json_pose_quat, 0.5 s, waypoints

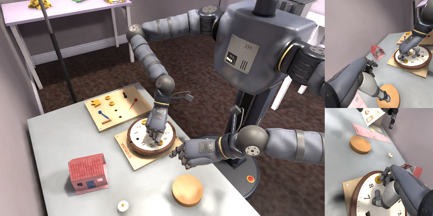R 462 -31 41, 1 1 -100, 79 62 1, 18, tips 17 24 106, 17 70 109, 7 44 74, -10 40 66, -22 39 59. L 486 162 155, -1 -28 -96, -79 60 -16, 65, tips 15 7 124, 15 -102 125, 6 -44 74, -10 -40 66, -22 -39 59. Base. Camera 787 428 726, -43 -60 -68, -82 58 1
{"right": {"position": [0.462, -0.031, 0.041], "rotation": [0.001, 0.438, 0.899, 0.005], "gripper": 0.018, "thumb": [0.017, 0.024, 0.106], "index": [0.017, 0.070, 0.109], "middle": [0.007, 0.044, 0.074], "ring": [-0.010, 0.040, 0.066], "little": [-0.022, 0.039, 0.059]}, "left": {"position": [0.486, 0.162, 0.155], "rotation": [0.067, 0.432, -0.891, 0.123], "gripper": 0.065, "thumb": [0.015, 0.007, 0.124], "index": [0.015, -0.102, 0.125], "middle": [0.006, -0.044, 0.074], "ring": [-0.010, -0.040, 0.066], "little": [-0.022, -0.039, 0.059]}, "base": [0.000, 0.000, 0.000]}

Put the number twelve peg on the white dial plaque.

{"right": {"position": [0.477, -0.114, 0.069], "rotation": [0.000, 0.438, 0.899, -0.002], "gripper": 0.022, "thumb": [0.017, 0.021, 0.106], "index": [0.016, 0.073, 0.108], "little": [-0.021, 0.039, 0.059]}, "left": {"position": [0.487, 0.161, 0.155], "gripper": 0.066, "thumb": [0.015, 0.008, 0.125], "little": [-0.021, -0.040, 0.059]}, "base": [0.000, 0.000, -0.001]}
